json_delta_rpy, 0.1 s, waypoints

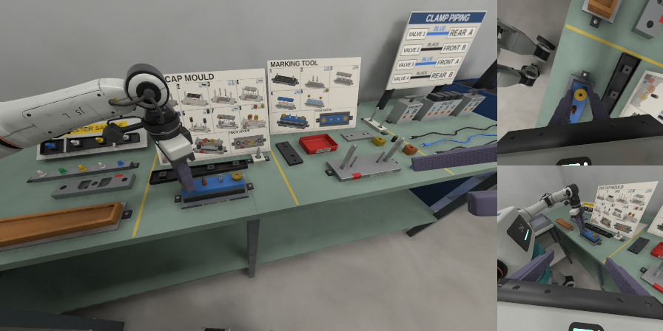R 314 -265 256, 18 86 -47, 84 -38 -38, 128. L 446 188 68, 0 0 -100, 73 68 0, 37. Base. Head 2 44. Camera 152 3 428, 72 3 -70, 3 -100 0

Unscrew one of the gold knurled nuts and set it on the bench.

{"right": {"position": {"x": 0.0, "y": 0.5, "z": 0.0}}, "left": {"position": {"x": -0.2, "y": 0.1, "z": 0.2}, "grip": 0.13}, "base": {"forward": 0.2, "left": -0.1, "turn_left": 0.0}, "head": {"pan": -0.5, "tilt": -0.1}}
